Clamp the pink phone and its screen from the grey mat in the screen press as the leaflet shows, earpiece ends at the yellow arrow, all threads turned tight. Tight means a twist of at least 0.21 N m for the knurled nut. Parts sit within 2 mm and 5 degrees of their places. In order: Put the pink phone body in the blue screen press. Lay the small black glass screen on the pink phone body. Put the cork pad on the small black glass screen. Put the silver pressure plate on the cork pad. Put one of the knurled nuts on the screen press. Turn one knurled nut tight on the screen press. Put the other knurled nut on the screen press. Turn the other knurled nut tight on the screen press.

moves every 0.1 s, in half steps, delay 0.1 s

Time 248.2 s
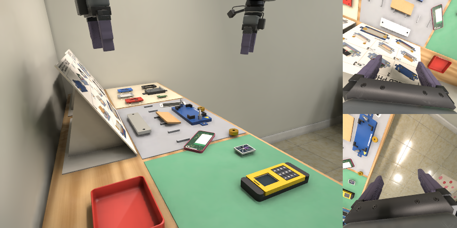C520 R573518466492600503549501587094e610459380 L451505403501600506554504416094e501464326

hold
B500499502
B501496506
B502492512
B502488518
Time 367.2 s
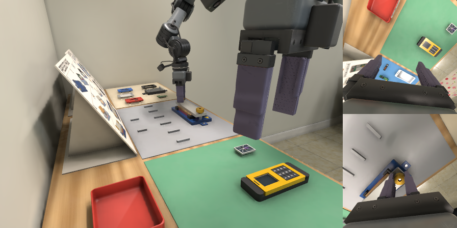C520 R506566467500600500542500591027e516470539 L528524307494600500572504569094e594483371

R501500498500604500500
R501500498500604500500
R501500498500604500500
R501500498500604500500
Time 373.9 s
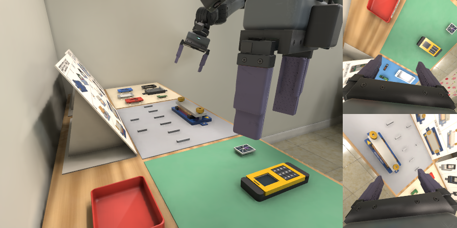C520 R514530472460588475408460504094e592458553 L528524307494600500572504569094e594483371

hold
hold
hold
hold
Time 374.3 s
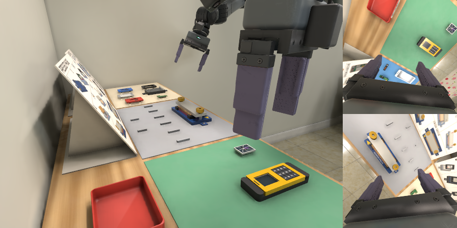C520 R514530472460588475408460504094e592458553 L528524307494600500572504569094e594483371

hold
hold
hold
hold
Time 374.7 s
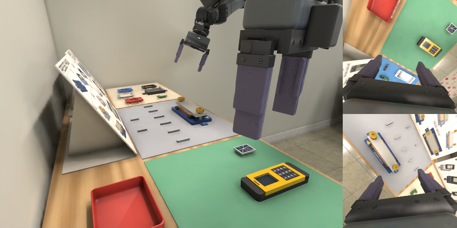C520 R514530472460588475408460504094e592458553 L528524307494600500572504569094e594483371

hold
hold
hold
hold
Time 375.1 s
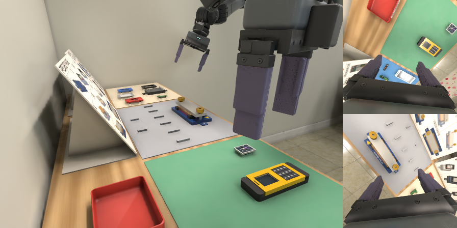C520 R514530472460588475408460504094e592458553 L528524307494600500572504569094e594483371

done
